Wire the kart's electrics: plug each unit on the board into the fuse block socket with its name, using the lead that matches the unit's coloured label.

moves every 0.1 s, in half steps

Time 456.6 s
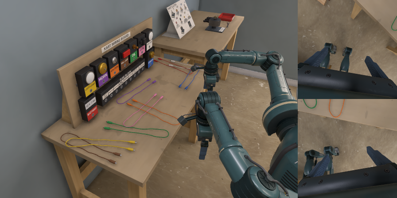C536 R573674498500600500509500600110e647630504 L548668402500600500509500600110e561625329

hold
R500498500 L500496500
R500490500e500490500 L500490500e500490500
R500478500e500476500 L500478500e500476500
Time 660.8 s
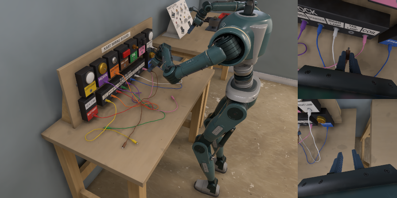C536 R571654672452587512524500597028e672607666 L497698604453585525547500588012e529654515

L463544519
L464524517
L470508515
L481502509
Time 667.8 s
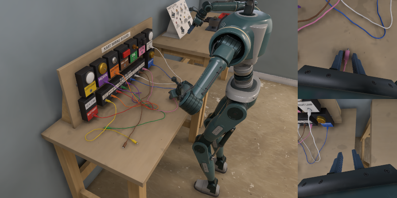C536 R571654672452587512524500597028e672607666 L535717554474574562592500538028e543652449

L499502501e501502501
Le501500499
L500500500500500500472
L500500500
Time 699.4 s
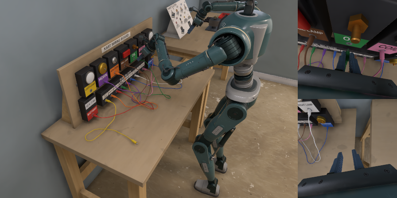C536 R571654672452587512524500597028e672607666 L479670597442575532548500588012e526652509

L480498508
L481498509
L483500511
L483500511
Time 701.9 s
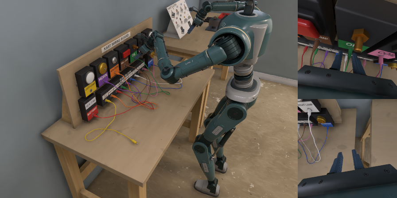C536 R571654672452587512524500597028e672607666 L477666594440574529543499590028e525651510

L507482420499458501500
L497494395500444500500
L492502378500434500500
L490508370500428500500
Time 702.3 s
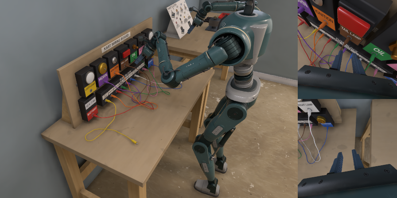C536 R571654672452587512524500597028e672607666 L476665572433574502503499600028e525653503

L490510375499430501500
L493510399499444501500e502506476
L495510425499460499500e499502479
L496510440499468499500e491490476
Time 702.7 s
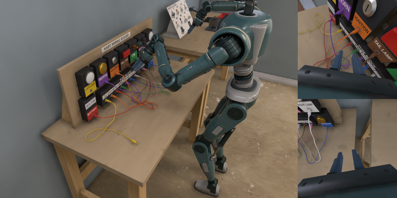C536 R571654672452587512524500597028e672607666 L474667553437575478467500594028e526655498

L496508446499470501500e463446455
L495508428499462501500e441400432
L493516397500446500500e446384425
L495522375500434500500e465400431
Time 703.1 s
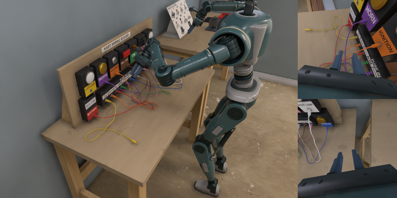C536 R571654672452587512524500597028e672607666 L473670536446574459439500580028e517639486

L497522371500430500500e483424441
L501520376500432500500e496448446
L501520378501432501500e503464451
L499522380500432500500e507470452
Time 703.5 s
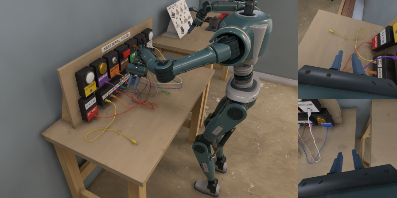C536 R571654672452587512524500597028e672607666 L472675509472574439409500541028e515626474

L501520381500434500500e507472458
L501520384500434500500e511480459
L502520385500434500500
L502526388500434500500
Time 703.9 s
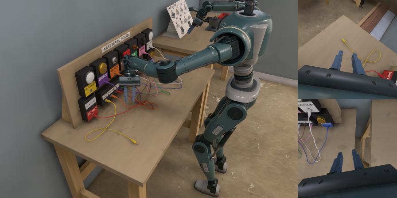C536 R571654672452587512524500597028e672607666 L472679485504574433400500494028e517623466

L503534395500438500500
L501546411499442501500
L502562429499448501500
L502578449499458501500
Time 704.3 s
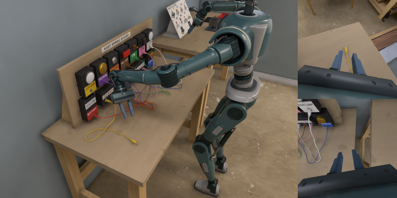C536 R571654672452587512524500597028e672607666 L472690467531574440411500454028e518627465

L504588463500470500500
L505584476501480501500
L506570483500488503500
L506548489499494501500
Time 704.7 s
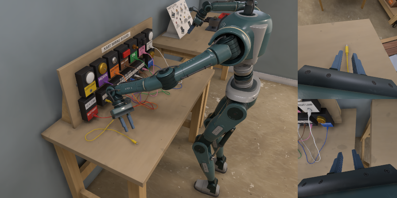C536 R571654672452587512524500597028e672607666 L473706462539574445418500442028e518635473

L504530493
L502516496
hold
hold
hold
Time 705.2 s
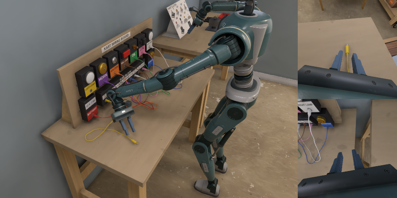C536 R571654672452587512524500597028e672607666 L474710462539574445419500442028e518637476

L503506494501500501505
L507516490
L512528483500502500500
L516534479
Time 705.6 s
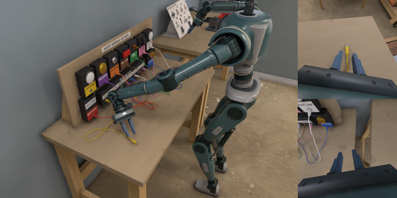C536 R571654672452587512524500597028e672607666 L475713460538574445418500442028e519639474

L515532478500502500500
L515526481
L509520486
L507514490
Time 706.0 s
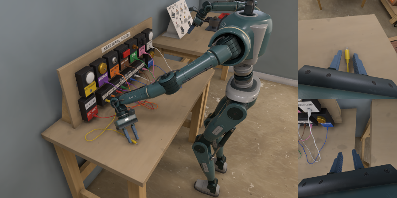C536 R571654672452587512524500597028e672607666 L478718456538574445418500443033e521641472

L503508494
hold
hold
L501502499500500500467
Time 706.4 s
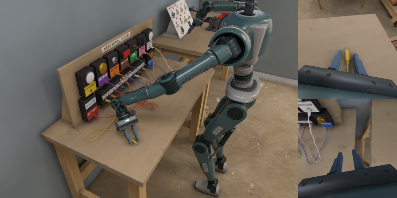C536 R571654672452587512524500597028e672607666 L478719455538575445418500443033e521641472

hold
hold
hold
hold
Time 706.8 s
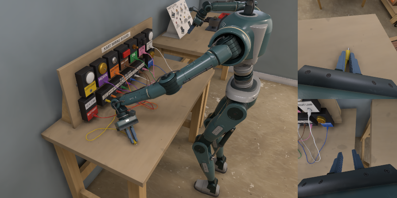C536 R571654672452587512524500597028e672607666 L478719455538575445418500443012e521641472

hold
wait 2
L499494499
L499484499e499482484
L499464501500506500500
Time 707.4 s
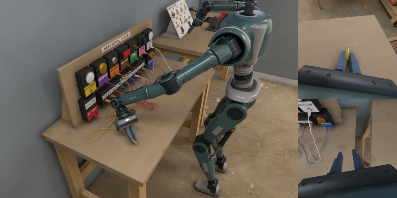C536 R571654672452587512524500597028e672607666 L478717455537575445418500443012e521640471

L497444503500512500500
L490426504501526499500
L481418507501542499500
L473424515500558497500
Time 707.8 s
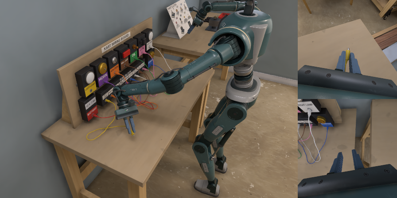C536 R571654672452587512524500597028e672607666 L475701456523575438407500464012e523631459

L463434522499570499500
L455448528500578500500
L449460534500580500500e509466472
L449466537500580497500
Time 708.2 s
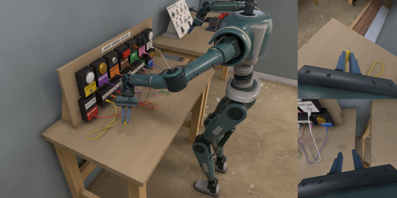C536 R571654672452587512524500597028e672607666 L466691463487574435402500520012e525624452

L448466541501578499500
L449466542501578499500
L451466544500580500500
L452466545500580500500
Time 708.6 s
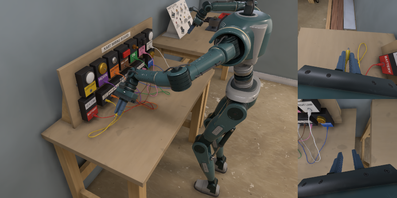C536 R571654672452587512524500597028e672607666 L456684472454574452428500570012e528619446

L453466547501580499500
L453466547501580499500
L455466548500580500500
L457466551500580500500
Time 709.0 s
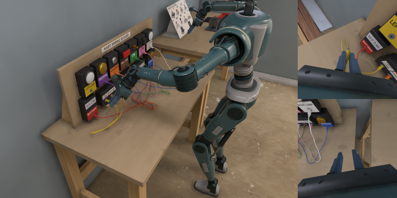C536 R571654672452587512524500597028e672607666 L447676482435574485478501598012e533615440

L462468550501580499500
L465474547501576499500
L466480543501572499500e496488501
L463488540501562501500
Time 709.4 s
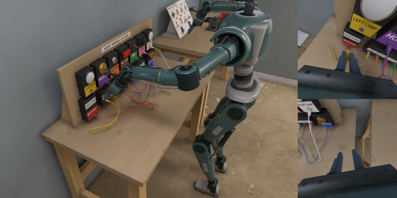C536 R571654672452587512524500597028e672607666 L439671492437575520530500595012e534613438

L459492536501548501500
L459500533500530500500
L460500527500514500500
L468502519
